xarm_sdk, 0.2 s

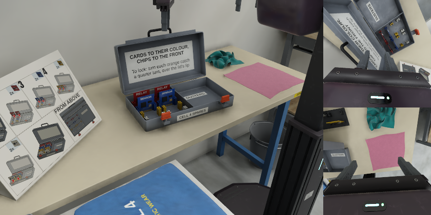R 417 -153 329, 0 0 -100, 0 -100 0, 110. L 401 290 315, 0 0 -100, -74 67 0, 39. Base. Camera -532 871 638, 73 -44 -53, -52 -86 0
right.set_servo_cartesian([416.7, -152.8, 328.8, 179.9, 0.1, 0.0])
right.set_gripper_position(850)
left.set_servo_cartesian([400.6, 289.8, 314.9, 180.0, 0.0, -132.2])
left.set_gripper_position(305)
base.move(0.0, 0.0, 0.0)

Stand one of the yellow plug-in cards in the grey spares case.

right.set_servo_cartesian([416.6, -153.1, 328.4, 180.0, 0.1, 0.0])
left.set_servo_cartesian([432.4, 289.0, 320.9, 180.2, -0.1, -123.7])
left.set_gripper_position(286)
base.move(-0.2, 0.0, 0.0)
